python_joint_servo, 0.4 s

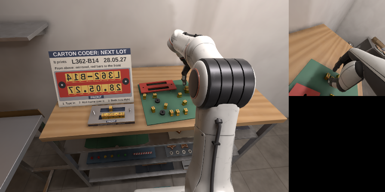R joints 4 24 82 -62 87 69, 669 -170 75, -1 3 -100, 3 -100 -3, 17, tips 29 33 177, 30 80 178, 9 62 105, -14 57 94, -31 56 87. Torso joints 381. Base. Camera 24 151 593, 73 -5 -68, -7 -100 0
arm.servo_j([0.078, 0.422, 1.431, -1.085, 1.523, 1.200])
arm.gripper.move(0.017)
arm.move_thumb(0.029, 0.033, 0.177)
arm.move_index(0.030, 0.080, 0.178)
arm.move_middle(0.009, 0.062, 0.105)
arm.move_ring(-0.014, 0.057, 0.094)
arm.move_little(-0.031, 0.056, 0.087)
torso.move(0.381)
base.move(0.000, 0.000, 0.000)

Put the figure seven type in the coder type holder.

arm.servo_j([0.078, 0.449, 1.434, -1.078, 1.492, 1.231])
arm.move_middle(0.009, 0.061, 0.106)
arm.move_little(-0.031, 0.055, 0.087)
